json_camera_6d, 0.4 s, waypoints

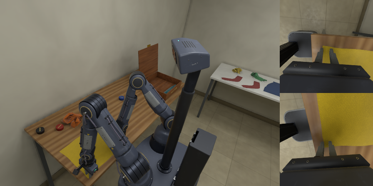R -151 382 1200, -15 81 57, -80 -44 41, 15. L -306 487 1013, -15 81 57, -80 -43 41, 21. Base. Camera 1006, 11 -83 -55
{"right": {"position": [-0.151, 0.382, 1.200], "rotation": [-0.580, 0.396, -0.712, -0.801, -0.436, 0.410], "gripper": 0.015}, "left": {"position": [-0.306, 0.487, 1.013], "rotation": [-0.578, 0.396, -0.714, -0.803, -0.431, 0.411], "gripper": 0.021}, "base": [0.000, 0.000, 0.000]}

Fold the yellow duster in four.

{"right": {"position": [-0.154, 0.382, 1.204], "rotation": [-0.582, 0.395, -0.710, -0.800, -0.435, 0.414], "gripper": 0.006}, "left": {"position": [-0.310, 0.486, 1.015], "rotation": [-0.577, 0.397, -0.714, -0.803, -0.435, 0.407], "gripper": 0.010}, "base": [0.000, 0.000, 0.000]}
